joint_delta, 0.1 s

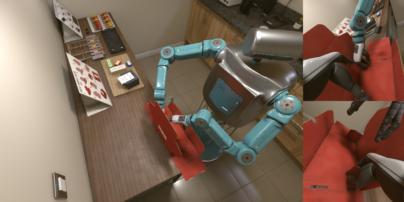R joints 78 39 -100 89 83 -33 -10, 505 -113 896, 0 1 -100, 51 86 1, 0, tips 18 40 123, 20 52 124, 5 51 124. L joints 52 16 -51 109 38 -81 18, 467 -12 1015, 6 -5 -100, -69 72 -8, 96, tips 15 12 123, 21 -106 124, 4 -106 126. Torso joints 366. Base. Camera 790 285 1897, -26 -49 -83, -88 48 -1

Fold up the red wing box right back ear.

R486493495481503507486500t499515494i500491496m500496498 L537466520490463474556500t500499500i500500500m500499500 B500500500
